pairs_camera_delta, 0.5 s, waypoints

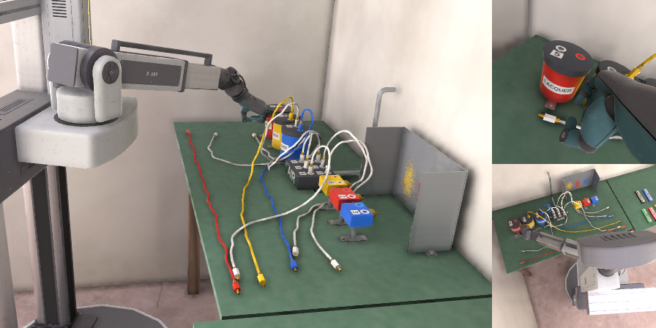R 34 -156 2091, -5 76 64, 100 -1 8, 8, tips 17 28 104, 18 67 105, 6 36 86, -8 31 78, -18 32 70. Base. Camera 1518, 5 -92 -38

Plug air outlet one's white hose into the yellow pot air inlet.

position x=-6 y=+58 z=+52 rotation rx=+2.0 ry=+0.0 rz=+6.2 grip=-1 thumb thumb_x=+0 thumb_y=+0 thumb_z=+0 index index_x=+0 index_y=-1 index_z=+0 middle middle_x=+0 middle_y=+0 middle_z=+0 ring ring_x=+0 ring_y=+0 ring_z=+0 little little_x=+0 little_y=+0 little_z=+0 | base forward=+0 left=+0 turn_left=+0.0
